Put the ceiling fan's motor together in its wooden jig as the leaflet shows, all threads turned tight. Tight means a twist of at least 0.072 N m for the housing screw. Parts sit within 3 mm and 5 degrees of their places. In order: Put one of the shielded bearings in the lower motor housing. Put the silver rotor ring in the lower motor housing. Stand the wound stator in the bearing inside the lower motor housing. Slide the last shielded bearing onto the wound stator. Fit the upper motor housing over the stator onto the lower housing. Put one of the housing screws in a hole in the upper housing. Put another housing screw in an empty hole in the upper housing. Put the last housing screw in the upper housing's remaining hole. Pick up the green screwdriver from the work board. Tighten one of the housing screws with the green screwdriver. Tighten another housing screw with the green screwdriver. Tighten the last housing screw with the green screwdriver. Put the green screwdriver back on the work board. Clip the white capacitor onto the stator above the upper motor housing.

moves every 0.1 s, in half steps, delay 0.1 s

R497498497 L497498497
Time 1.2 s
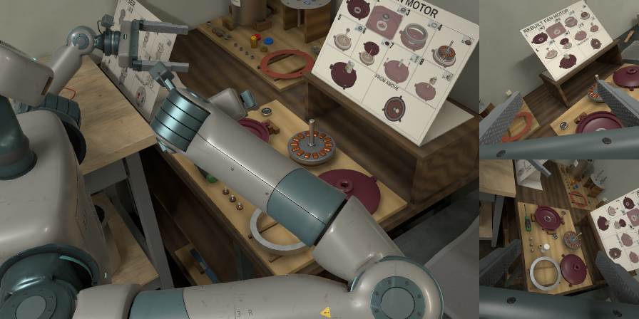C541 R476650449509561578591463518128e530642347 L449683574597522510504526403128e327714525

R497494497 L497492497
R497482497e500486500 L497482497e501484501
R499466496e500470500 L500464497e501466501
R499448496e500452500 L500448497e501450501
R499434496e500440500 L499432496e503440506
R497432497e499438501 L497430497e501438507
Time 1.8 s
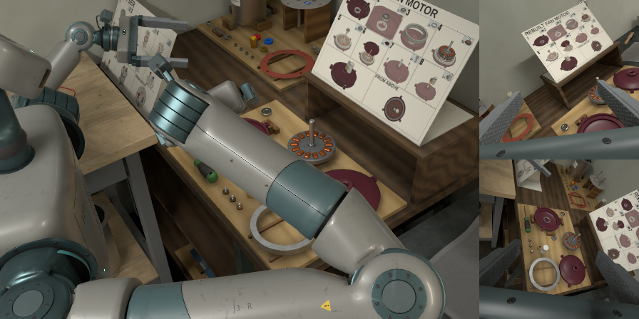C541 R476646449509561578591463518128e530637347 L449679575597522510504526403128e327710525

R499436499e499440501 L497434497e500440506
R499442499e500446500 L499442499e500444503
R497444497e500446500 L499444499e501446501
R499444496e500448500 L499444499e501446501
R499446496e500450500 L499444496e501448499
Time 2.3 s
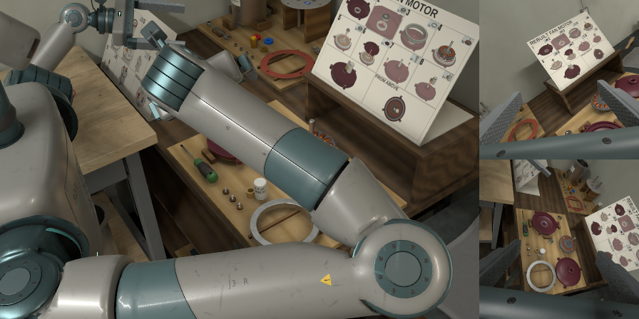C541 R476633450509561578591463518128e530625347 L449666575597522510504525403128e327698526

R499446496e501450501 L499444496e501446499
R497452497e501452501 L499450496e500448494
R497464497e501464501 L497464497e500460494
hold
hold
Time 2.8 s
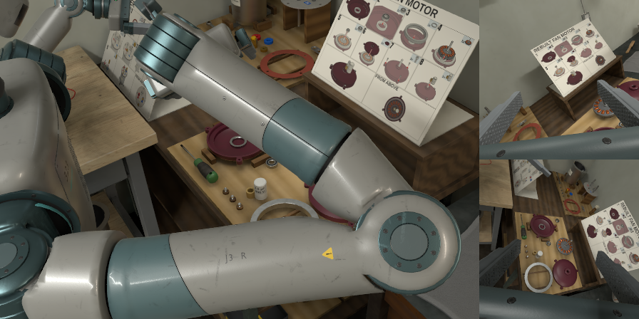C541 R476624449509561578591463518128e530615347 L449656574597522510504526403128e327688525

hold
hold
hold
B499503509
B497508524
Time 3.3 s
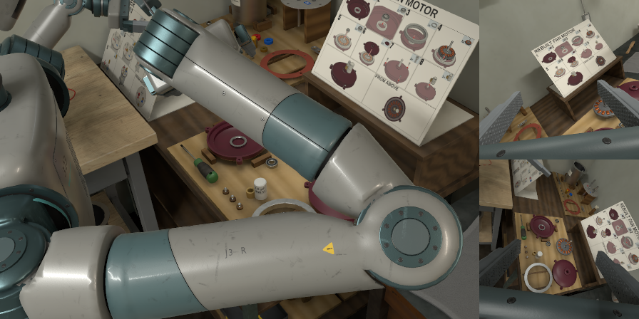C541 R476623450509561578591463518128e530614347 L449656575597522510504525403128e327687525

B495513541
B494518554
B493520561
B493520561
B494518555
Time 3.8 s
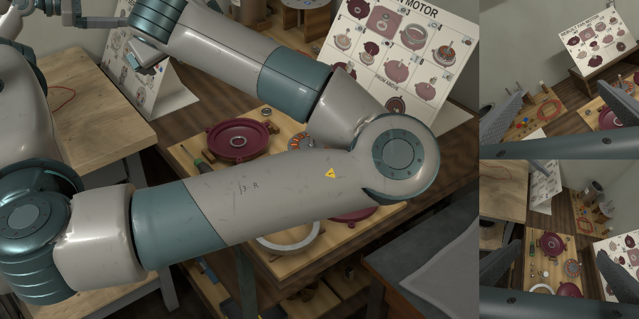C541 R463623469496561579587463533128e532614376 L415656588594522526520525405128e303687519

B495514543
B497508527
hold
hold
hold
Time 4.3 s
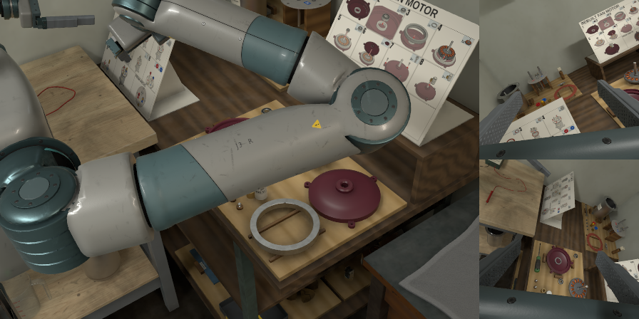C541 R449623483486561578582463544128e530614400 L386655595590522538532526409128e284687512

hold
hold
hold
hold
hold
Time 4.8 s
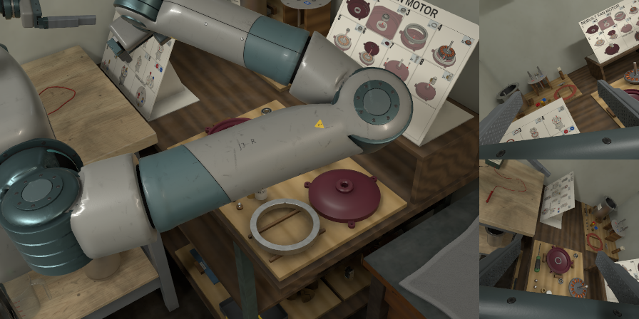C541 R449623484486562578582463544128e530614401 L386656595590522538532525409128e284687512

hold
hold
hold
hold
R515510499 L510504497515504508500
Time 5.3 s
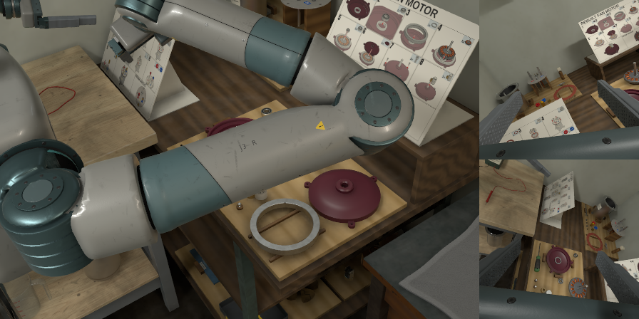C541 R449623483486561578582463544128e530614401 L387655595590522538532526409128e284687512

R534524501502500504493 L526514499531508518496
R569546504503502505500 L551528500561514535500
R596568505506502508493 L572542503586522549496
R615586500507502510500 L587552505605528560500
R623596492508502512492 L594556506613534568497e513470558
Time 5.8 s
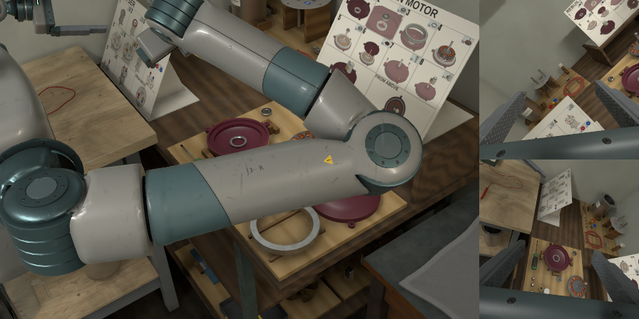C541 R460630485484560579583465543114e533626393 L395661596588527539516560422120e286687515

R623602483509502514500 L596560505616538570500e510456566
R620604473510504515491 L596560505617542572497e511444577
R618606463511504517500 L596562505615544573500e515434586
R615606453511504517490 L596560505614546574497e524422595
R611608444511504517500 L596560505612550575500e533410604
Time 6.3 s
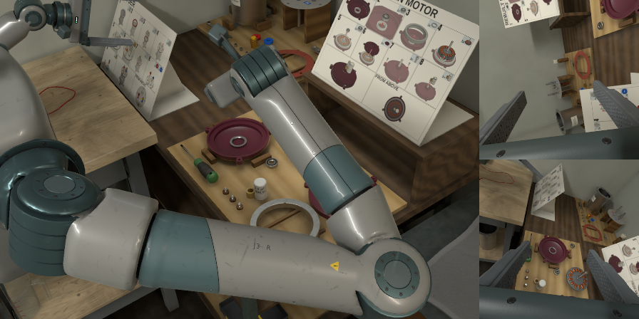C541 R484651481479553582587472540087e531654362 L414673598583537541463593492111e288679528

R607608437511504519490 L597560504612552575496e545400611
R604606430512504521500 L596560505610556576500
R596602427512504521489 L591558505605556574497
R574580437510502515500 L571544505582546558500
R551556453507502510500 L548530503556532542500
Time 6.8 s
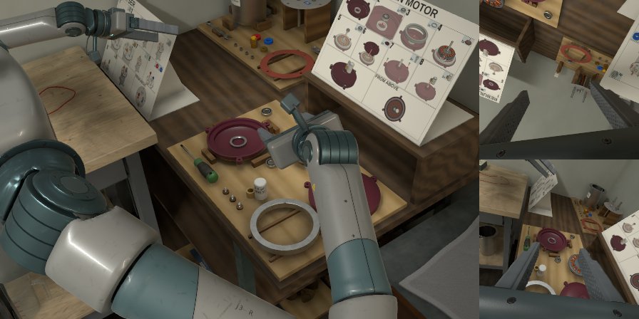C541 R505672469474543586591482537066e519667332 L434686599577546543438541567104e297659550

R531534467503502507500 L530520501535522527500
R521526474503502505500 L521514501528518522500
R519524475503500505500 L521514501525516519500e540426541
R520524477503500505500 L520512504525514519500e552392548
R522524476503500505500 L519510502524514517500e571346555
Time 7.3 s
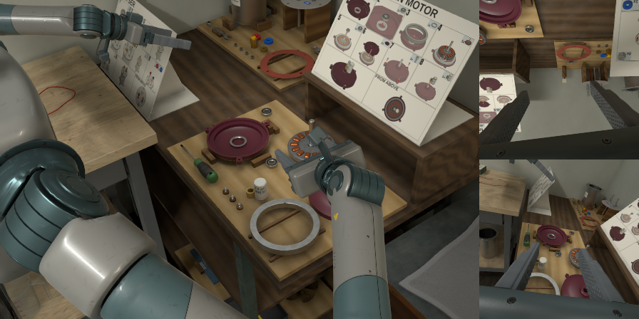C541 R511680463473539588592485535066e513670322 L441690600575550544445509583104e306645561

R520522477503500505500 L518510500522514518500e583342551
R525530470503500507489 L526516499529520524497e599348548
R533540457504500509500 L539524499541530534500e626368545
R541552447506500513500 L553530499551538542500
R550564438507500514489 L566538499559546549496
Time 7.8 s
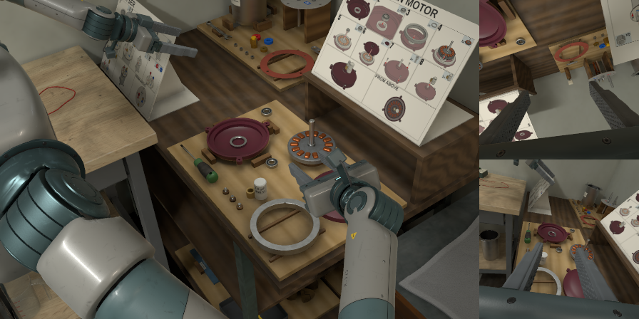C541 R517686457471536589593489535055e509672318 L446694601572552545458482589101e322617570

R558574427509500518500 L578546500571554559500
R561576424509500518496 L585552501580564568497
R552566433508500516500 L592554502584570573500e752416493
R539548448506500513500 L593556504585574574497e744438477
R520528468 L594558506584578577500e722468468
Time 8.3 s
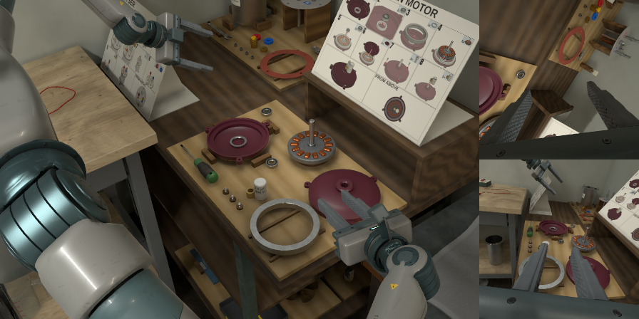C541 R528700444467527590594498535040e502679313 L462704602567559545512432572091e360598575

L594558506585580579497e692500465
L592558507580582579500e668516461
L589556506576582574496e645526461
L566538503556562555500e601526471
R500498500 L538520500532538533500e558518483
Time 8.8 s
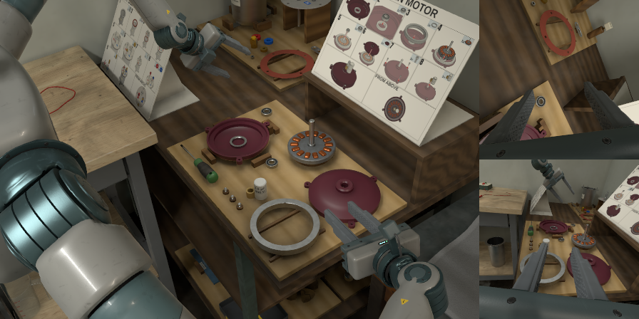C541 R530703441466526590594500535040e500681313 L481716604558567546574433505084e398596569

hold
hold
hold
hold
hold
